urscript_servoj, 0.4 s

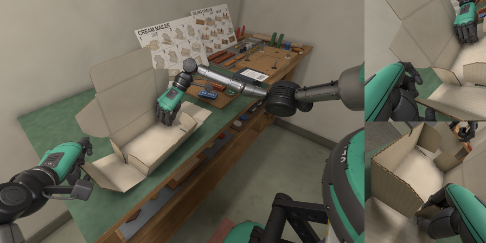R joints 51 19 -27 71 68 -83 -69, 580 -97 18, 13 6 -99, 4 100 6, 0, tips 17 41 123, 20 55 125, 4 52 126, -12 52 121, -27 50 109. L joints 34 44 -17 92 86 -59 -36, 576 218 88, 20 -33 -92, -65 66 -38, 30, tips 18 -16 107, 16 -78 107, 6 -44 74, -10 -40 66, -22 -39 60. Torso joints 249. Base. Camera 213 290 477, 47 -60 -65, -79 -61 -1
servoj([0.8819, 0.3233, -0.4778, 1.2334, 1.1848, -1.4458, -1.2036]) # right
rq_move(255) # right
set_thumb([0.017, 0.041, 0.123]) # right
set_index([0.020, 0.055, 0.125]) # right
set_middle([0.004, 0.052, 0.126]) # right
set_ring([-0.012, 0.052, 0.121]) # right
set_little([-0.027, 0.050, 0.109]) # right
servoj([0.5912, 0.7659, -0.2896, 1.6060, 1.4964, -1.0223, -0.6342]) # left
rq_move(175) # left
set_thumb([0.018, -0.016, 0.107]) # left
set_index([0.016, -0.078, 0.107]) # left
set_middle([0.006, -0.044, 0.074]) # left
set_ring([-0.010, -0.040, 0.066]) # left
set_little([-0.022, -0.039, 0.060]) # left
set_torso([0.249])
set_base([0.000, 0.000, 0.0000])

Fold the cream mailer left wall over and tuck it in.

servoj([0.8779, 0.3073, -0.4868, 1.1719, 1.1783, -1.4197, -1.2427]) # right
set_thumb([0.016, 0.049, 0.121]) # right
set_index([0.020, 0.048, 0.123]) # right
set_middle([0.005, 0.049, 0.124]) # right
set_little([-0.028, 0.050, 0.110]) # right
servoj([0.7023, 0.6954, -0.3641, 1.6016, 1.4951, -1.0954, -0.6923]) # left
rq_move(176) # left
set_thumb([0.017, -0.015, 0.106]) # left
set_middle([0.006, -0.044, 0.075]) # left
set_little([-0.021, -0.039, 0.060]) # left
set_torso([0.248])
set_base([0.000, 0.000, 0.0005])
